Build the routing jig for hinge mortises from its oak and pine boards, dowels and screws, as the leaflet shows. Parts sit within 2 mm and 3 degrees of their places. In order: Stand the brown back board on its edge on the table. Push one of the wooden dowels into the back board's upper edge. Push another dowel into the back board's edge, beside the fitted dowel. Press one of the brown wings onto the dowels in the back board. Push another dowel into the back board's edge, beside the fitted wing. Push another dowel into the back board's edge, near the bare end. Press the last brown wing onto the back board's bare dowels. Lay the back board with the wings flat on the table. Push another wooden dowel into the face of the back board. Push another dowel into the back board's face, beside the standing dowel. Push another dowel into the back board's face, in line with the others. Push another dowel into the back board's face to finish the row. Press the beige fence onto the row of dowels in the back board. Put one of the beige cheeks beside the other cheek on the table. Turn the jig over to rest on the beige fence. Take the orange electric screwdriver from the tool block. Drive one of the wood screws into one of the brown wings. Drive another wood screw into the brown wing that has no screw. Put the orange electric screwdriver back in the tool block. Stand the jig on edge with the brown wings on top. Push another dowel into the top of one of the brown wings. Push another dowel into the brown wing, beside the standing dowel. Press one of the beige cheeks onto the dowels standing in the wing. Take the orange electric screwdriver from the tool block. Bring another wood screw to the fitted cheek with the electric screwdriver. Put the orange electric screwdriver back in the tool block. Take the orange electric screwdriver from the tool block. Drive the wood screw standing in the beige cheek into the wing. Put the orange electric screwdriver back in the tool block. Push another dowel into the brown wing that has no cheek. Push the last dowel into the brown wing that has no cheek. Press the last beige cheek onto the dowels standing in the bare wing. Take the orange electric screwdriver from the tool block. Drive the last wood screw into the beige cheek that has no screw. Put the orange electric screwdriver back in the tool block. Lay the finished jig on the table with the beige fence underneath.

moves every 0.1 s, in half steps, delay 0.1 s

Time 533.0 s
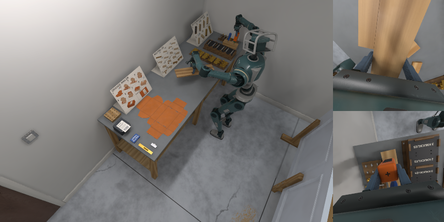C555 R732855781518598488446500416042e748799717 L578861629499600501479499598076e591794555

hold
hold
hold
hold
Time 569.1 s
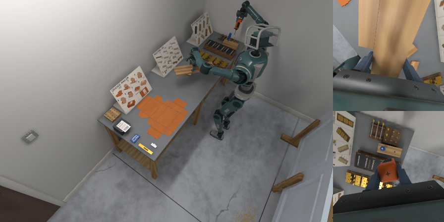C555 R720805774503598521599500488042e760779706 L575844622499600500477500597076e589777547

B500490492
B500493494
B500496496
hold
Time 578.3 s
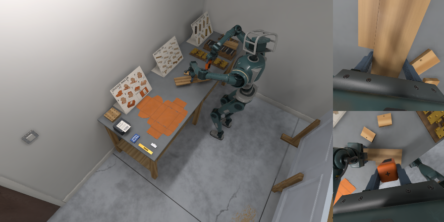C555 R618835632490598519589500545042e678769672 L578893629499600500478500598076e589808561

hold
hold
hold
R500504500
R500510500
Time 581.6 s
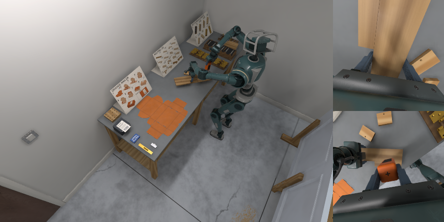C555 R619840632490598519589500546042e677771673 L578893629499600500478500598076e590809561

R500524502
hold
R500524502
R500524502
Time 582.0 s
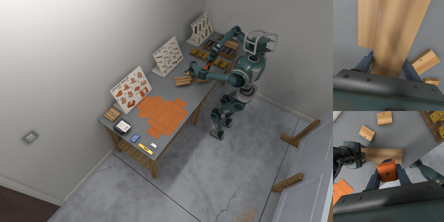C555 R619840632490598519589500546042e677771673 L578893629499600500478500598076e590809561

R500524502
R500526502
hold
R500526502
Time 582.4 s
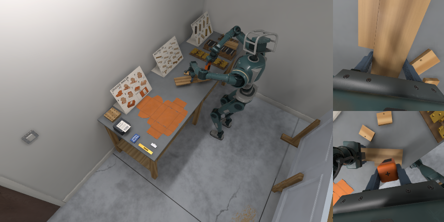C555 R619840632490598519589500546042e676771673 L578893629499600500478500598076e590809561

hold
R500526502
R500526502
R500526502
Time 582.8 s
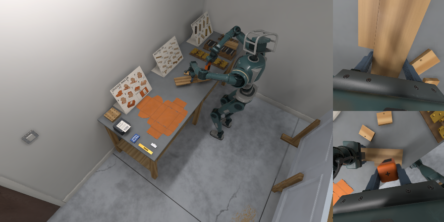C555 R619841632490598519589500546042e676772673 L578893629499600500478500598076e590809561

R500526502
R500528502
hold
hold
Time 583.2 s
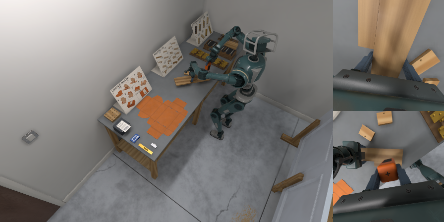C555 R619841632490598519589500547042e676772673 L578893629499600500478500598076e590809561

R500528502
hold
hold
hold
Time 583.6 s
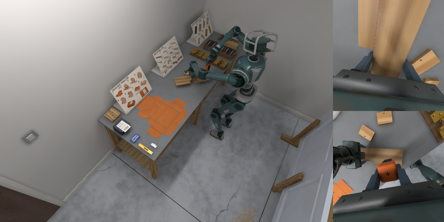C555 R619841632490598519588500547042e676772673 L578893629499600500478500598076e590809561

hold
hold
hold
hold
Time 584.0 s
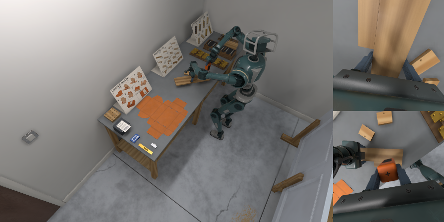C555 R619842632490598519588500547042e676772673 L578893629499600500478500598076e590809561

hold
hold
hold
R500526502
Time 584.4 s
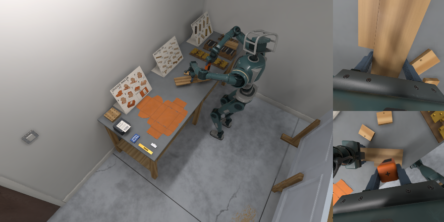C555 R619842632490598519588500547042e676772673 L578893629499600500478500598076e590809561

R500528502
hold
hold
hold
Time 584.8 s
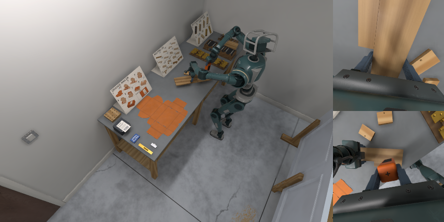C555 R619842632490598519588500547042e676772673 L578893629499600500478500598076e590809561

hold
hold
R499500504e504494499
R502470507e514482501
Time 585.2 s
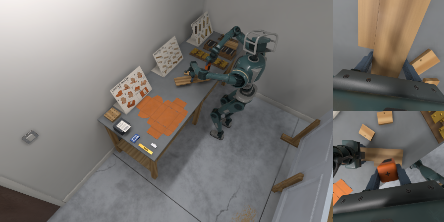C555 R619842632490598519588500547042e676772673 L578893629499600500478500598076e590809561

R515440522e533470518
R535428543e549466535
R554454567e564474559
R564488584e571490571
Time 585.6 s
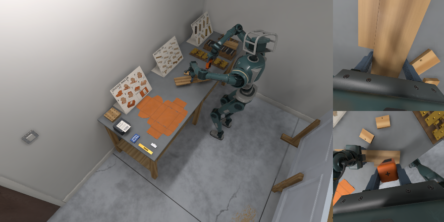C555 R622832636490598518589501545042e682767676 L578893629499600500478500598076e589809561

R564504585e573500571
R560506576e572504561
R548504563e560506548
R536504548e545506534
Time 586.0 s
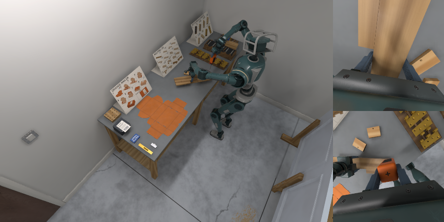C555 R635831653490598518589501545042e697766691 L578893629499600500478500598076e589808561

R519502525
hold
R500498500
hold
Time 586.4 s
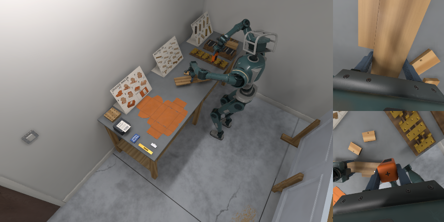C555 R640832660490598518589501545042e703767696 L578893629499600500478500598076e589808561

L503500497
L503478497
L502446499
R502498499 L500410502
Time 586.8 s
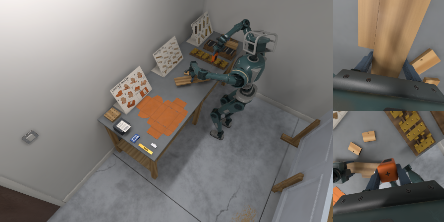C555 R639832660490598519589500545042e703767695 L578893629500600499478501598076e589808561

L502394500
L500394500
L502404500
L500422500
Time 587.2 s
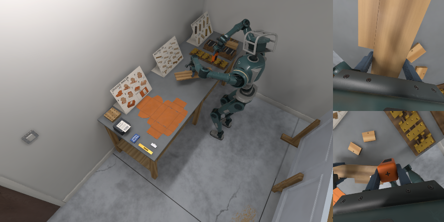C555 R640832660490598519589500545042e703767696 L578871629500600500478500598076e590799557

L500440498
L500466498
hold
L500496500
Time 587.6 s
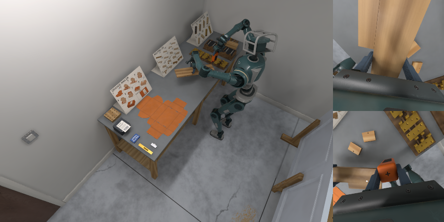C555 R640832660490598519589500545042e703767696 L578861629500600500478500598076e590794556

hold
L502496500
hold
L502498500
L502500500
hold
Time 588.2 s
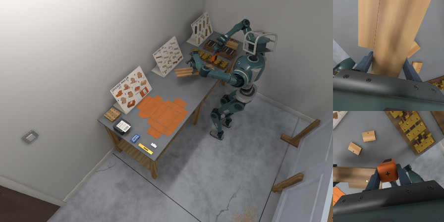C555 R640832660490598519589500545042e703767696 L578861629500600500478500598076e590794556

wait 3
B500501500
B500502500
L500496498 B500504501
B500505501
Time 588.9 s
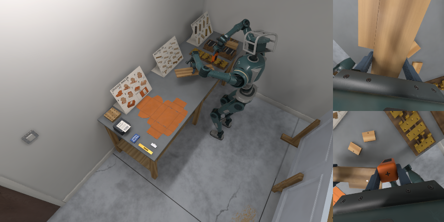C555 R639832660490598519589500545042e703767695 L578861629500600500478500598076e590794556

B500506501
B501507500
B501508501
B501509501
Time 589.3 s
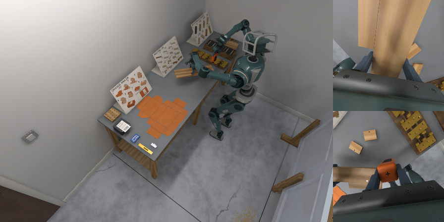C555 R638832658490598519589500546042e701767693 L576861626499600500478500598076e589794553

B500510501
B500512501
B500513502
B501514502
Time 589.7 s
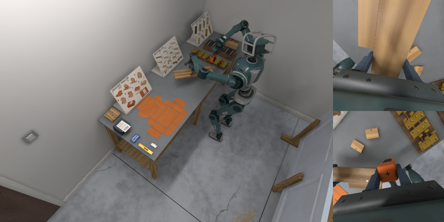C555 R635832654490598518589500546042e698767690 L573861623500600500478500597076e586794550

B501515502
B501517502
B501518502
B501518502
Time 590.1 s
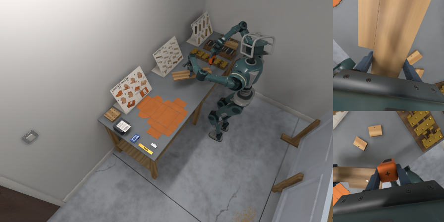C555 R631832650490598518589500546042e694767685 L570861618500600500477500597076e582794544

B501519502
B501520502
B501522502
B501523503
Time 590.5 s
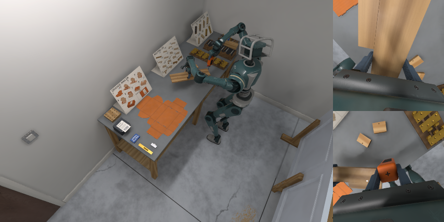C555 R625832643490598518588500547042e688767679 L564861611499600500477500597076e577794537

B501524503
B501524503
B501525503
B501526503
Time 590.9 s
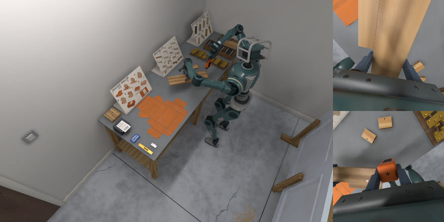C555 R618832634490598518588500548042e681767671 L557861601500600500476500597076e571794528

B501528503
B501529503
B502529503
B502530503
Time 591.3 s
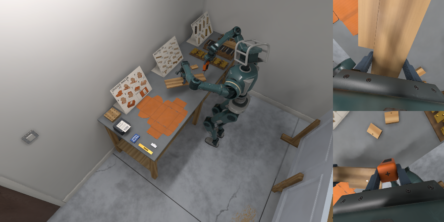C555 R610832624490598518587500548042e673767662 L550861591500600500475500597076e564794518

B502531504
B501532504
B501533504
B501534504
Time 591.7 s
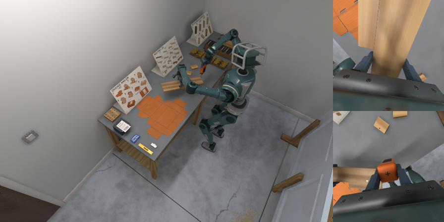C555 R601832613489598518587500549042e663767651 L541861579500600500474500597076e557794507

B502534504
B502535504
B502536504
B501536504
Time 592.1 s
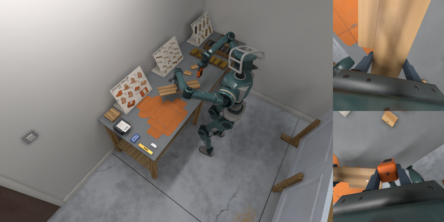C555 R592832601489598518586500550042e653767640 L532861566500600500473500596076e548794494

B501536504
B502537504
B502538504
B502539504
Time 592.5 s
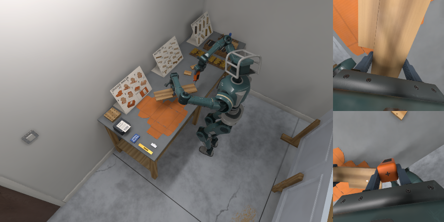C555 R582832587489598518586500551042e643767627 L523861552500600500472500596076e540794480

B502539505
B502540505
B502540504
B502540504
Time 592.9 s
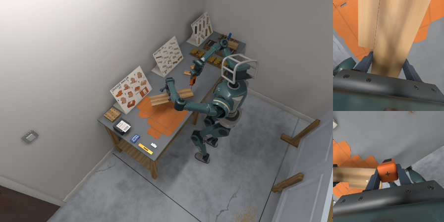C555 R571832573489598518585500553042e632767613 L512861537500600500470500595076e531794465

B501540505
B501541505
B502542505
B502542505
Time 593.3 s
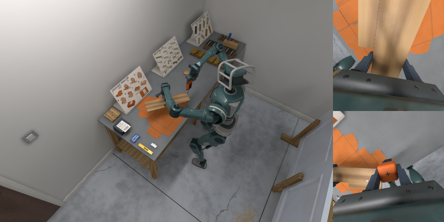C555 R561832558488598517584500554042e621767599 L502861521500600500469500595076e522794449

B502542505
B502542505
B502542505
B502543505
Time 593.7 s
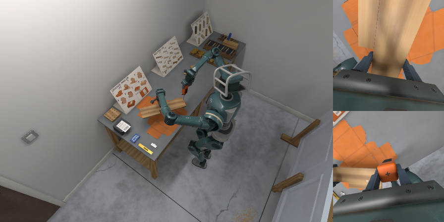C555 R550832542488598517584500555042e609767584 L492861504500600500468500595076e512794433

B502543504
B502543504
B502543505
B502543505
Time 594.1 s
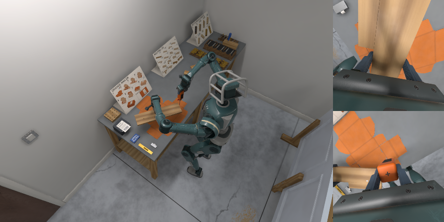C555 R540832527488598517583500556042e598767568 L483861489500600500467500594076e503794416

B502542505
B502543505
B502542505
B502543505
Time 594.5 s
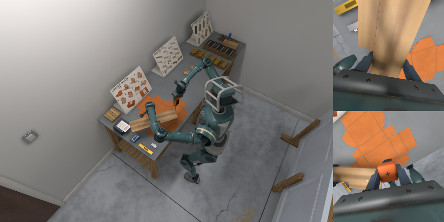C555 R528832509488598517582500557042e586767553 L471861470500600500465500594076e494794399

B502543505
B502543505
B502542505
B502542505
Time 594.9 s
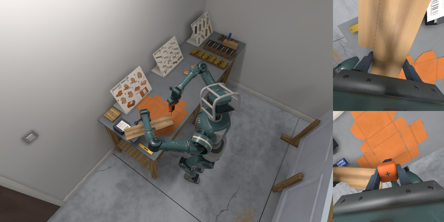C555 R517832492487598517581500558042e575767537 L461861452500600500464500593076e485794382

B502542504
B501541504
B501541505
B502541505
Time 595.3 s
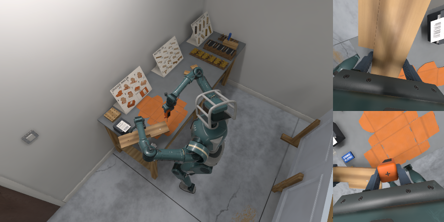C555 R508832476487598517580500560042e565767522 L452861435500600500462500593076e476794365

B502541505
B502540504
B502539504
B502539504
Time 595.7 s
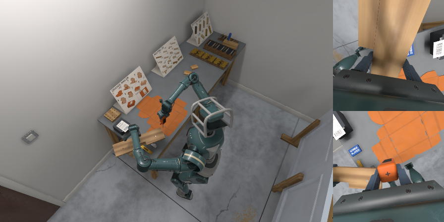C555 R498832460487598517579500561042e555767506 L443862418500600500461500592076e469794348

B502539505
B502538505
B501537505
B501537504
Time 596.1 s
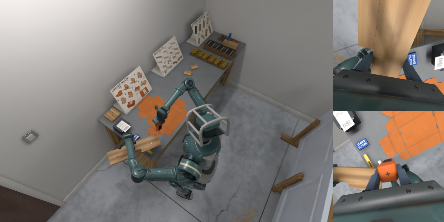C555 R490832446487598516579500562042e545767492 L436861404500600500460500592076e461794333

B502536504
B502536504
B502535504
B501534504
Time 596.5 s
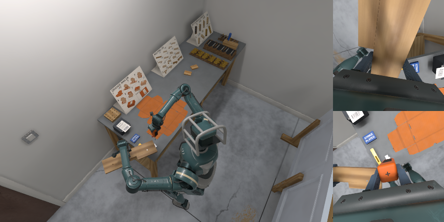C555 R481832430487598516578500563042e537767478 L427861387500600500459500591076e455794318

B501533504
B501532504
B502532503
B502531503
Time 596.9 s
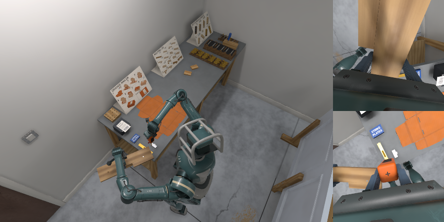C555 R474832416486598516577500564042e529767465 L421861373500600500458500591076e449794304

B502530503
B501529504
B501528503
B501528503
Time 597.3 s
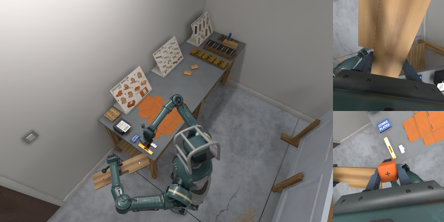C555 R468832404486598516577500564042e522767453 L415861360500600500457500590076e443794291

B501527503
B501526503
B501524503
B501523503
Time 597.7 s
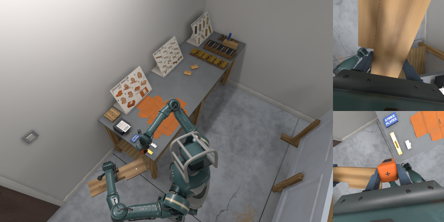C555 R462832393486598516576500565042e516767442 L410861348500600500456500590076e439794280

B501523503
B501522502
B501521502
B501519502
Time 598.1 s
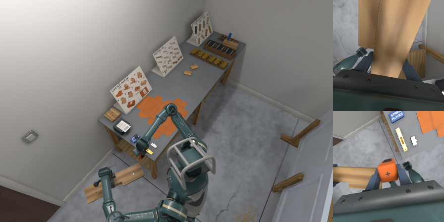C555 R457832384486598516575500566042e511767434 L405861339500600500455500589076e435794271

B501519502
B501517502
B501516502
B501515502
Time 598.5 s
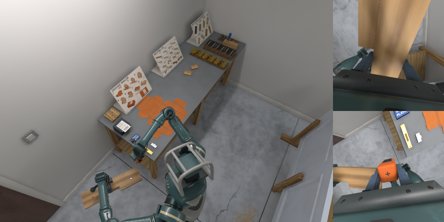C555 R454832376486598516575500566042e507767426 L402861331500600500455500589076e432794263

B501514502
B501513502
B500512501
B500511501
